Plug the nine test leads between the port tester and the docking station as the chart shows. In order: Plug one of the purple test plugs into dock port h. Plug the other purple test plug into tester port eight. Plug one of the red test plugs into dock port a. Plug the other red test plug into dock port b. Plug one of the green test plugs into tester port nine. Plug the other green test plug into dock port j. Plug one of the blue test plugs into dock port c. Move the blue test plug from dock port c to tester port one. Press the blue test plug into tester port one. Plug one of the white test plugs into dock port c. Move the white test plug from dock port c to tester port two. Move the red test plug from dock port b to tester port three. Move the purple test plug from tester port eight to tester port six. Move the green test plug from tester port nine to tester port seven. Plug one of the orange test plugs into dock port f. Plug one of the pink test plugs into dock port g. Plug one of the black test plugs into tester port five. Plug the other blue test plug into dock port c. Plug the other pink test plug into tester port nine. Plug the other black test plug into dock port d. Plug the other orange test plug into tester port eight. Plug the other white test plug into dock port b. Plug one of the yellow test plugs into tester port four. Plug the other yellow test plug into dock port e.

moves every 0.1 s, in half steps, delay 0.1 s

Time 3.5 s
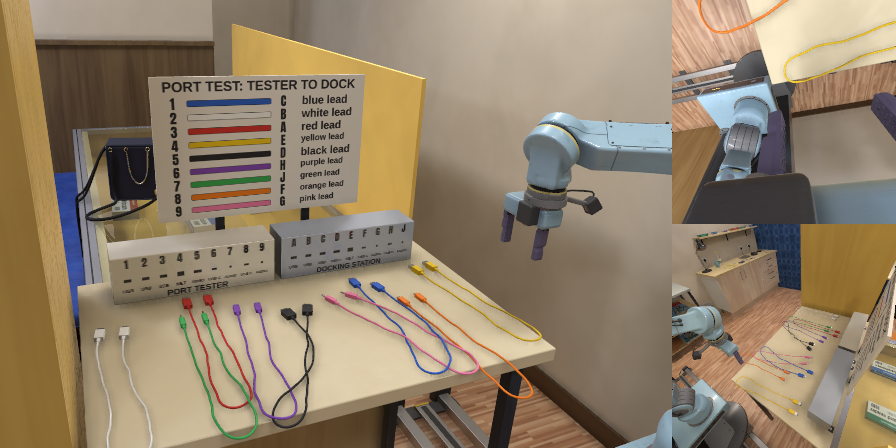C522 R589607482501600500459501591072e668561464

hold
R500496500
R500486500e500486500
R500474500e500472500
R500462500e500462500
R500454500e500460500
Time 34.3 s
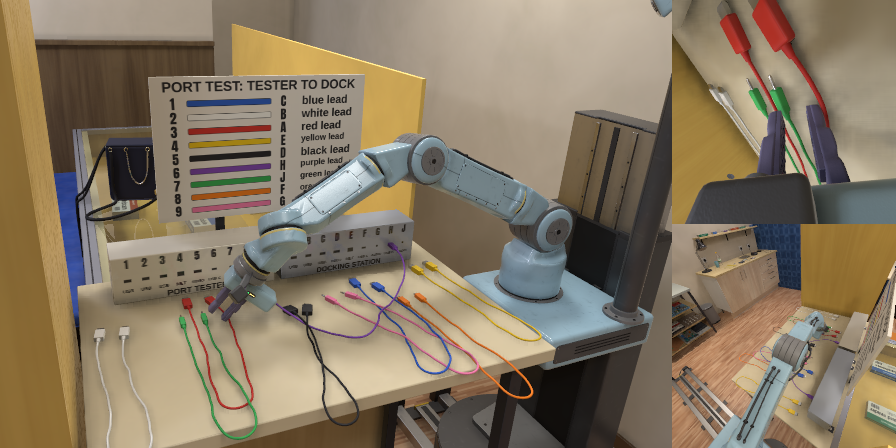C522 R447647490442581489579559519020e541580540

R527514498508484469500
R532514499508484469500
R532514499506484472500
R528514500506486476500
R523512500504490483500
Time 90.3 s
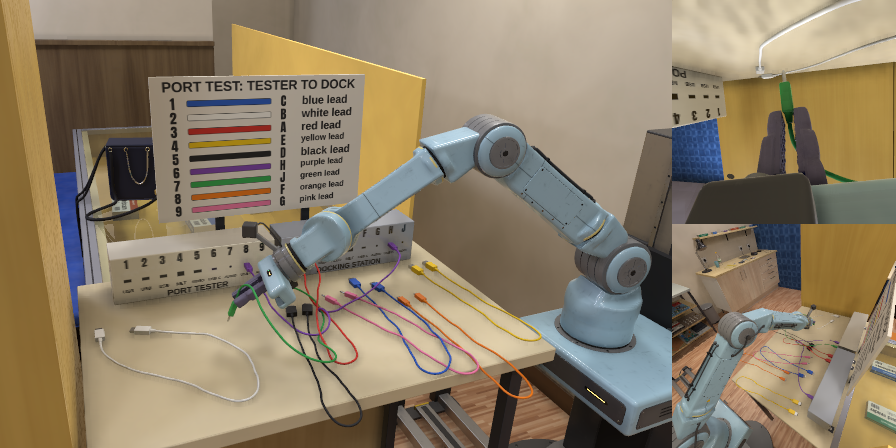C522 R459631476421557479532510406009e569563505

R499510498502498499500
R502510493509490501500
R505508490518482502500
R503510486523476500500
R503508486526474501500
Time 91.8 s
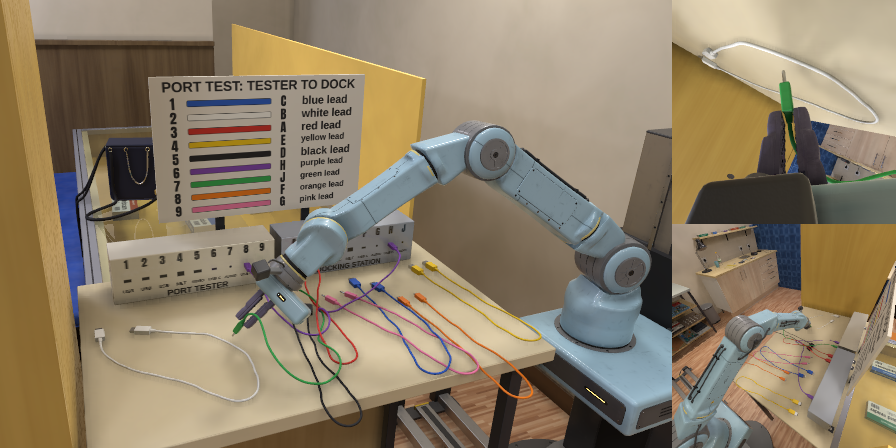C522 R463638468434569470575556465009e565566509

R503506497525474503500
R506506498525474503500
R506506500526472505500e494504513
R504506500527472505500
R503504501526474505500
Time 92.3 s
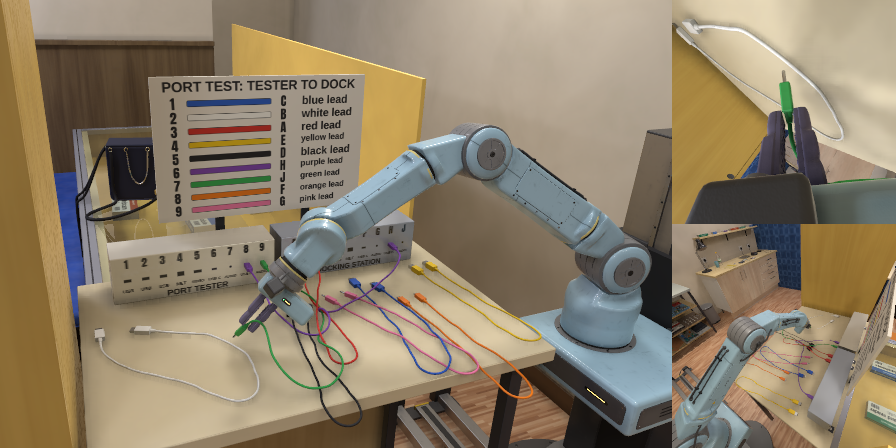C522 R464639468438573471577564500009e564567511

R504504500525474503500
R503504503525474503500
R501504504527472505500
R502502506526474505500
R502502506526474505500
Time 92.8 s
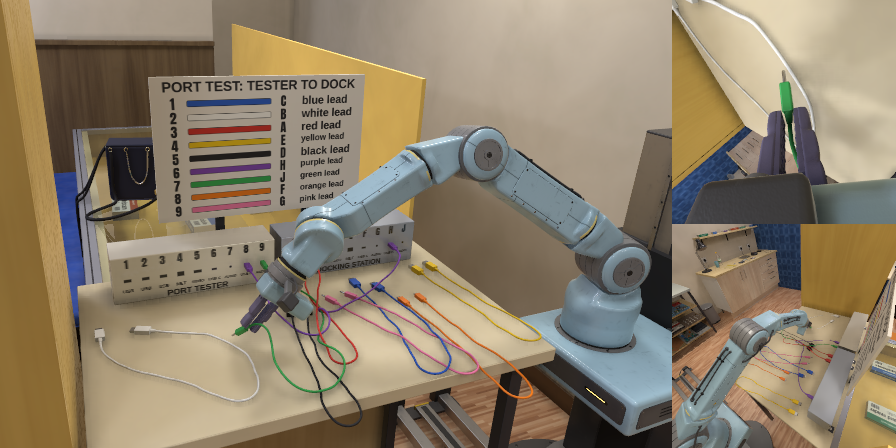C522 R465640469442577474569564534009e563568512

R500502506527472505500
R500502506527472505500
R499502509526474505500
R499502509525474503500
R500500511527474503500
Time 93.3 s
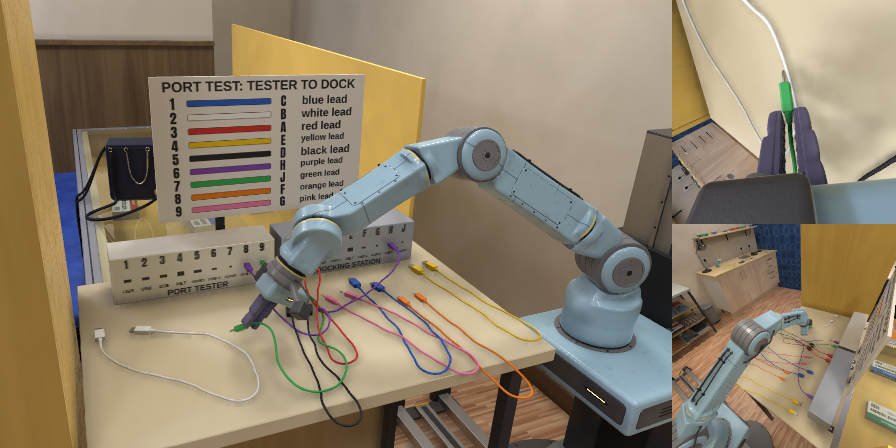C522 R465641471444580478553554565009e563569512

R498500511527474505500
R498498511527474505500
R497500514527476505500
R497498514526476505500
R497496514527474505500
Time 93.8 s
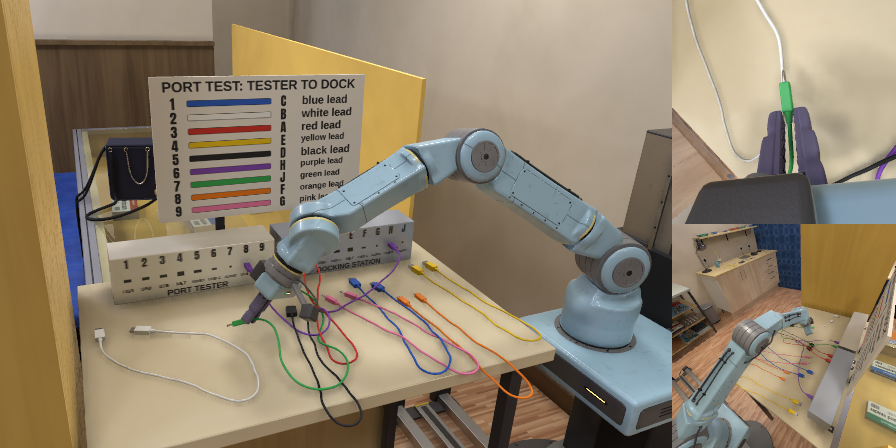C522 R464640474445582486532537587009e562570512

R496496517529474504500
R496496517527476505500
R494494517527476503500e497504508
R494492517529474502500
R493492520529476502500
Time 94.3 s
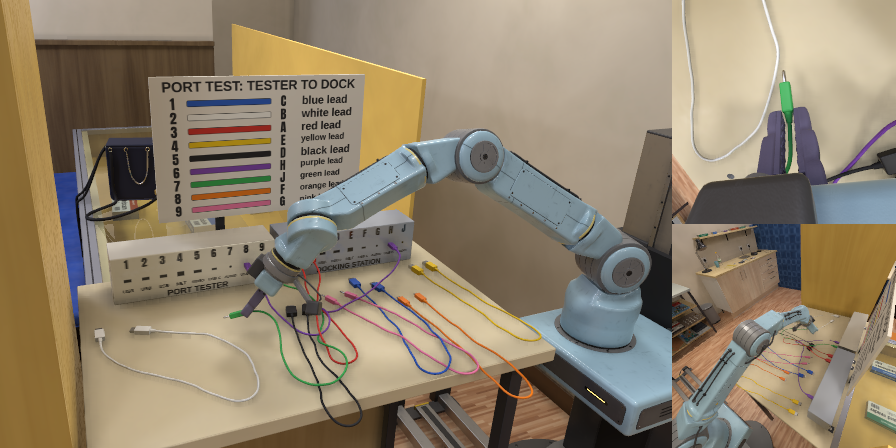C522 R462639479445583494507512599009e562570513

R493498515525480503500
R494528513514488503500
R495558510
R496558506
R499540503500500500500
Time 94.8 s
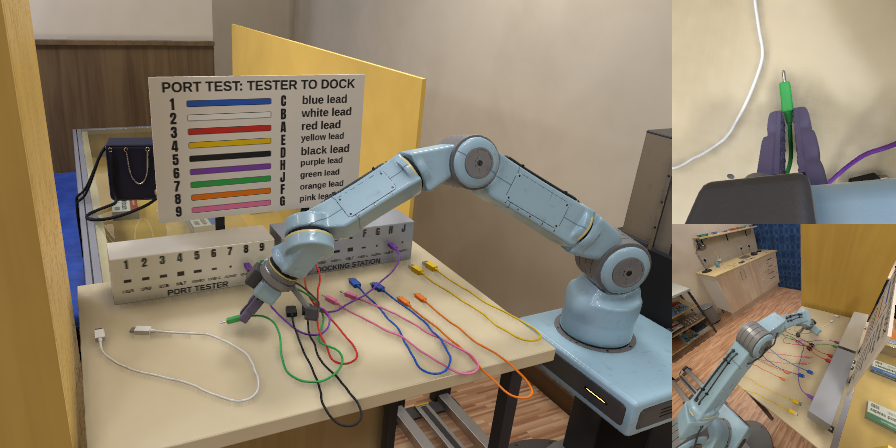C522 R461648482444582498497501600009e560574512

R500520500
R500510500
hold
hold
hold
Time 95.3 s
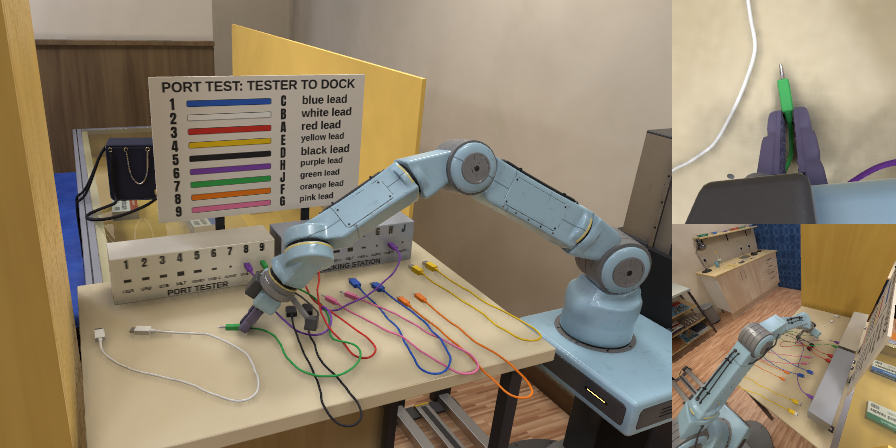C522 R461650482443582498497500600009e559575512

R500502500500500500514
R500502500500500500509
hold
hold
hold
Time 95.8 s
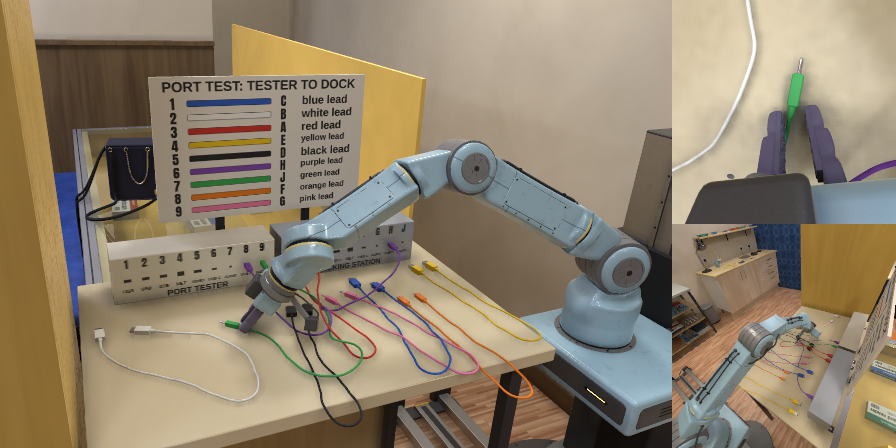C522 R461650482443582498497500600018e559575512

R499498498
R503494497
R514478492500502496500
R524460491501506491500
R521454492500514483500
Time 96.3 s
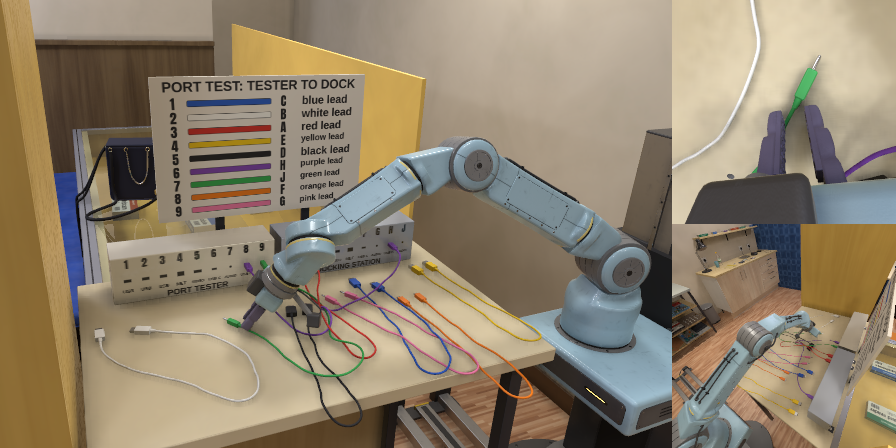C522 R464646481446584500499500600018e561572511

R511454494499520475500
R505456496498522471500
R505460496496520474500
R503476497
R501494497500504494500
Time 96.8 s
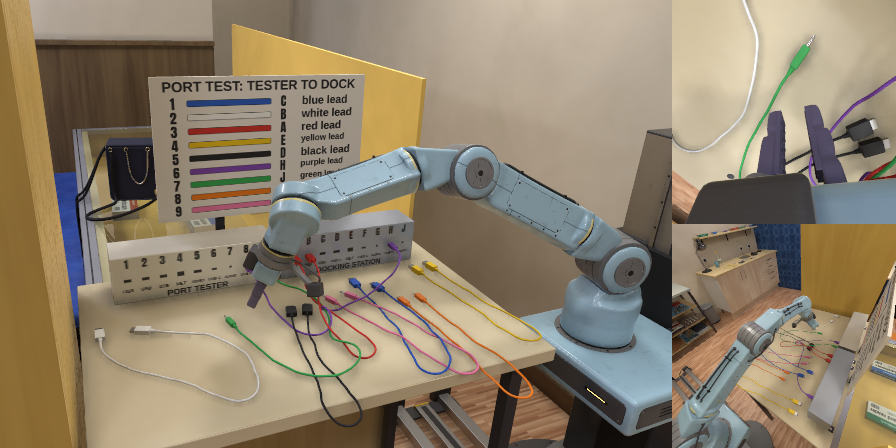C522 R466635480465593505515500599018e559577507

hold
R498500501500500500500
R498502501501502502503
R490508502500514506500
R482516505500526511500
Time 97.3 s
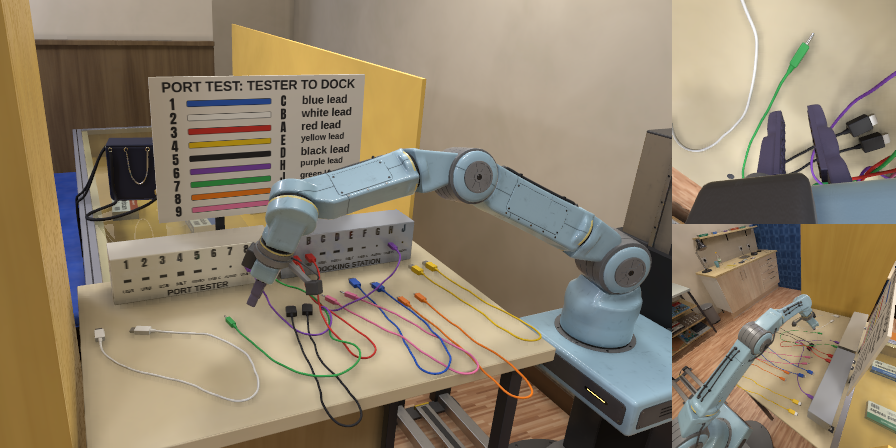C522 R465635480464593508520500598021e559578506

R481520505499530513500
R481516505499532515500
R482514505501532513500
R484514502501532513500
R483512506501532515500
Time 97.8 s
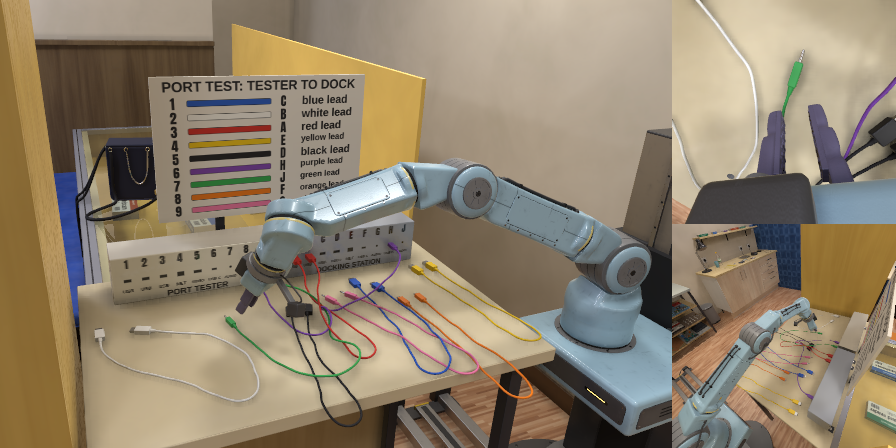C522 R460640481457588519548504587021e558583499

R483512506501532515500
R484516508501532513500
R484516508501530513500
R481518512500528511500
R480526514499524509500
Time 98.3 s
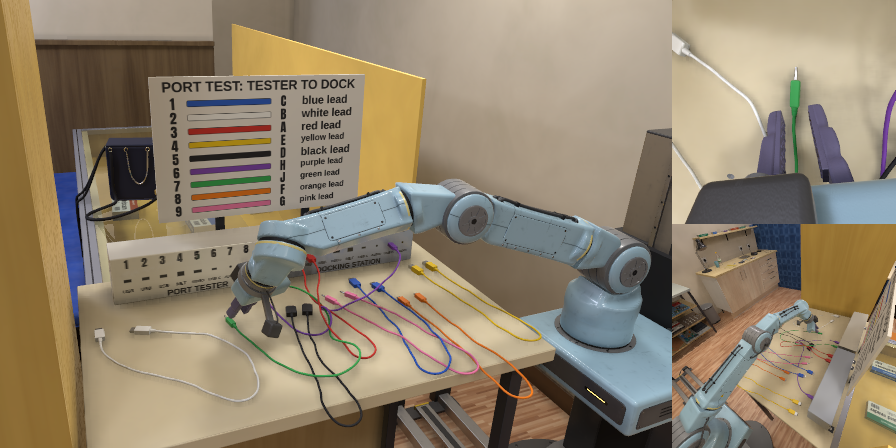C522 R455644484455583533571511570021e555594494

R483530513500512506500
R490526508
R497516503
hold
hold
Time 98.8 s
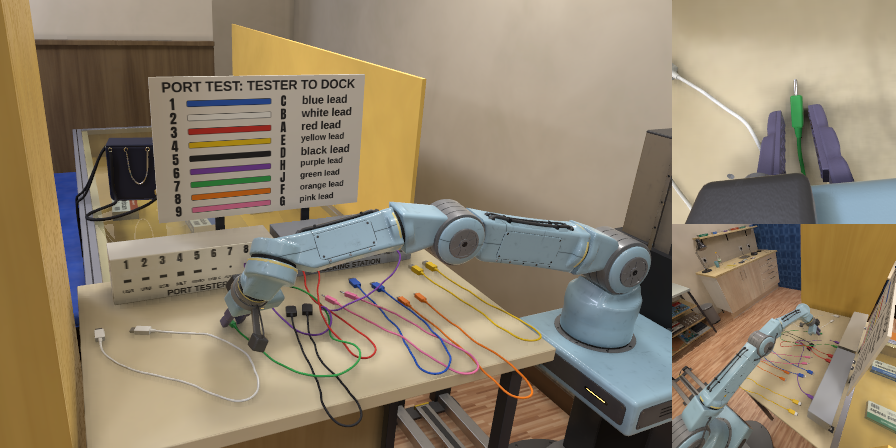C522 R453650486454582535574513566021e553600493

R500500500500500500479
hold
hold
hold
hold
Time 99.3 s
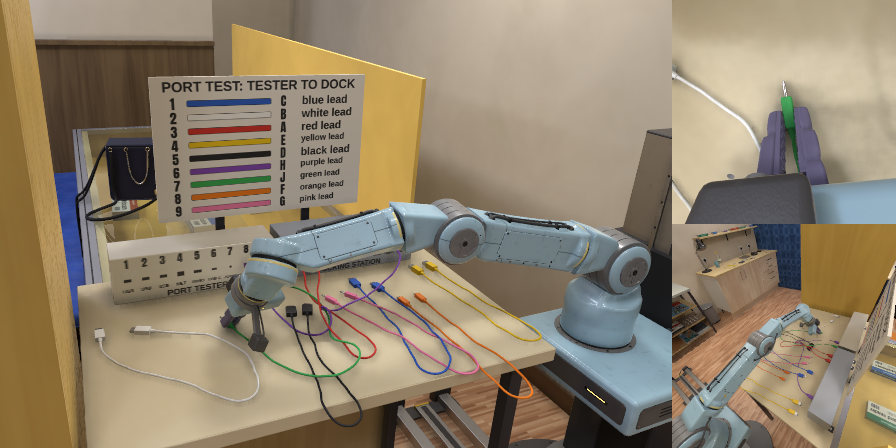C522 R453650486454582535574513566009e553600493

hold
R506488493
R520464484
R533438475500502500500
R543422467499504498500
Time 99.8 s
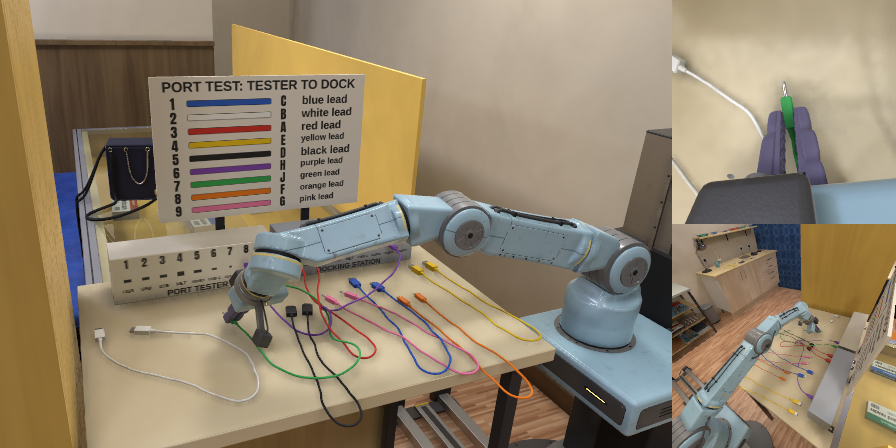C522 R456642483454581536574513566009e557592492

R553424471501506497500e540420491
R565434486502506499500e549402501
R572452505500506500500
R578474520499506498500
R583488533501506497500
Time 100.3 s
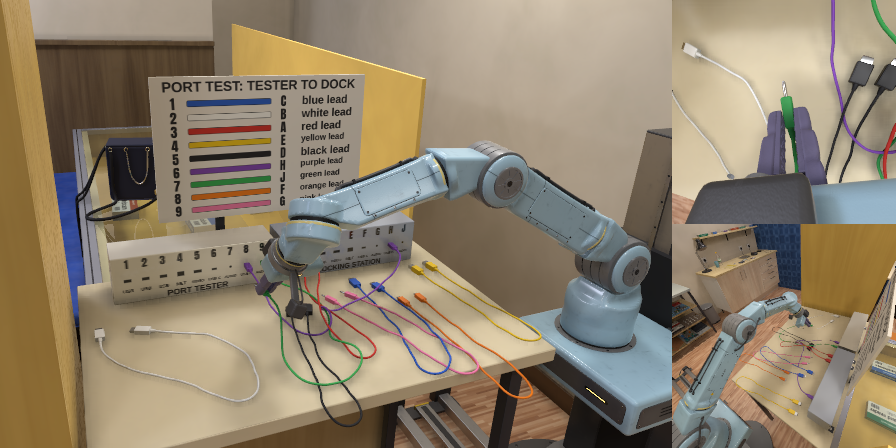C522 R474627481456582538578513562009e570567492

R590494541501508497500
R596492545501508497500
R598494549501508497500
R596496551501508497500
R591498553499510498500
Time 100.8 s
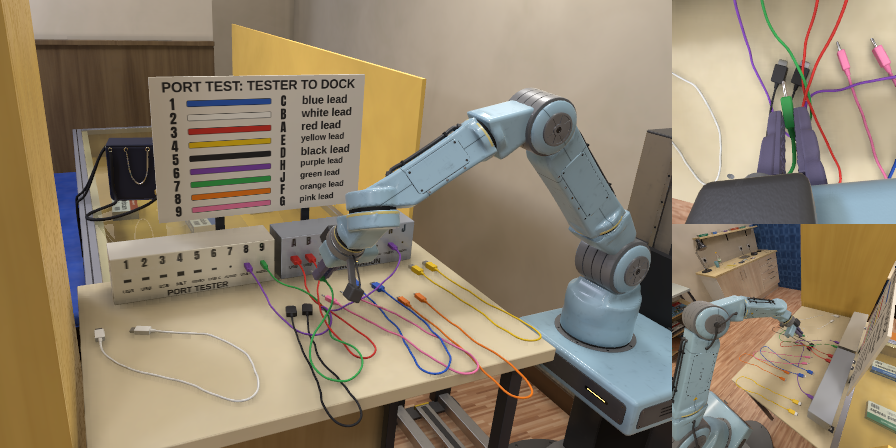C522 R500626494460582542582511557009e589546498

R589500560499510498500
R586504564500508496500e554458535
R586506568501508497500e552462536
R582508574501510497500e550468535
R575510574501510497500
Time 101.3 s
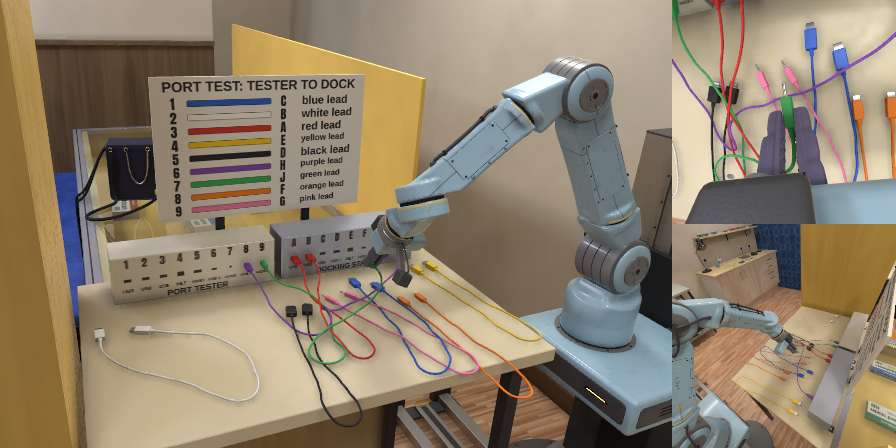C522 R523626512465582545586510550009e604535507

R573512579501508497500
R569512581501508497500
R567514581501508497500
R565516582502506499500
R559518582500506500500
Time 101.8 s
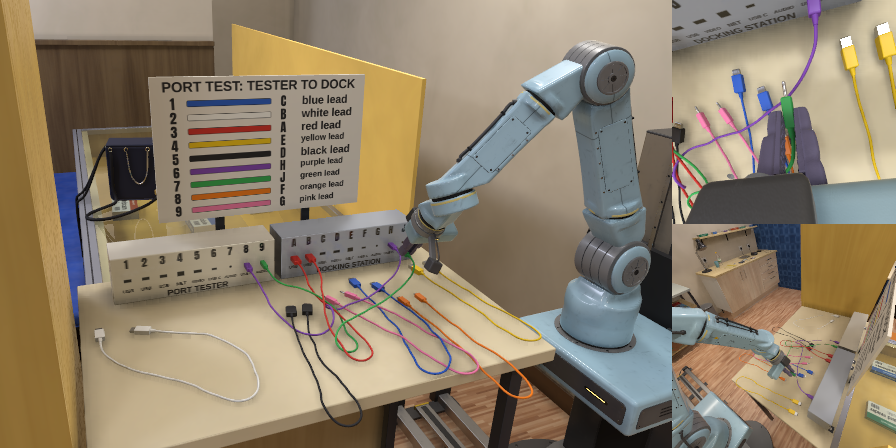C522 R542630534469582548590508544009e615529515

R549524584499506498500
R523532579
R498536567502502499500
R485528551502502499500
R487514535
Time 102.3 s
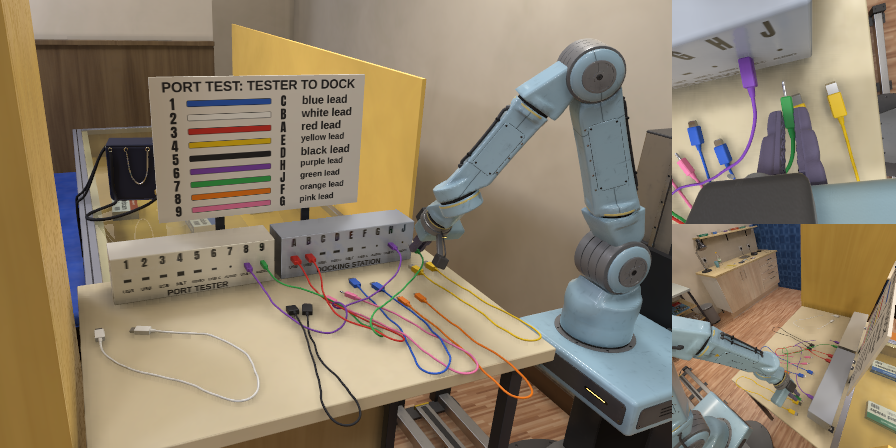C522 R547638554471582549591507541009e610531518

R493504520
hold
hold
hold
hold
R498498501
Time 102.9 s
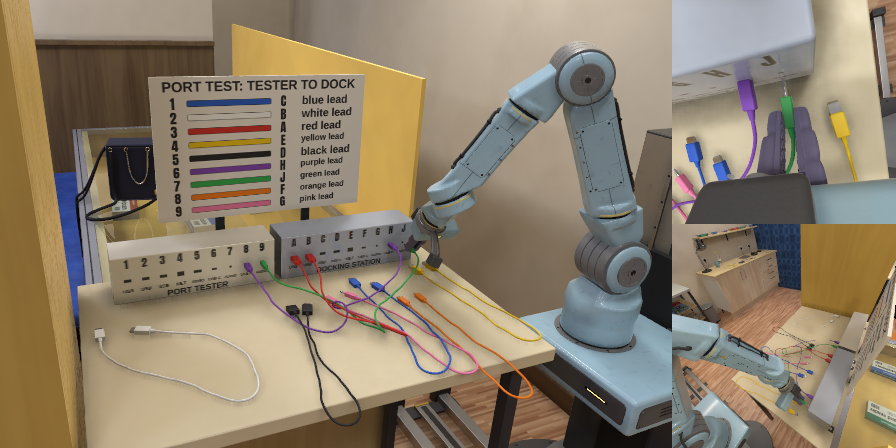C522 R546639556471582549591507540009e608531519

R497496503
hold
R499498503
R498498505
R497500510
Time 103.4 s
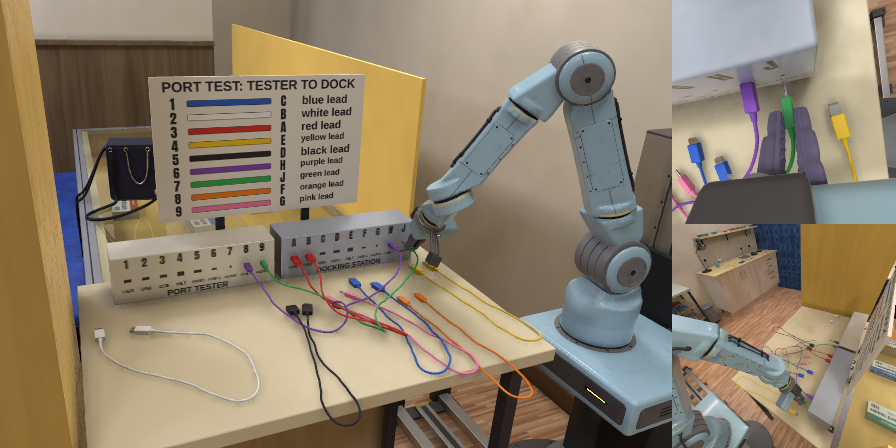C522 R545638557471582549591507540009e608531519

R496500512
R494500513
R494500513
R495500515
R493500515
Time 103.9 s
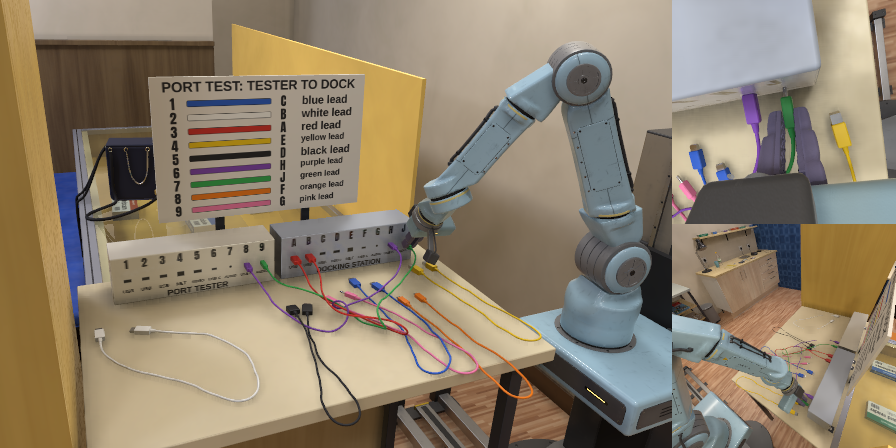C522 R544638560471582549591507540009e607532520

R494500517
R493500515
R497500508
R500500500
R502500495
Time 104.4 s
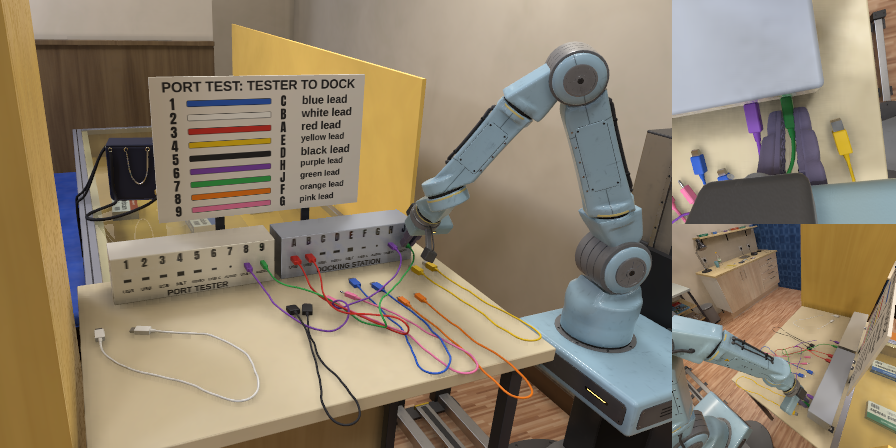C522 R543638561472582549591507540009e607532521

R504498494
hold
R502498495
hold
hold
R500498500
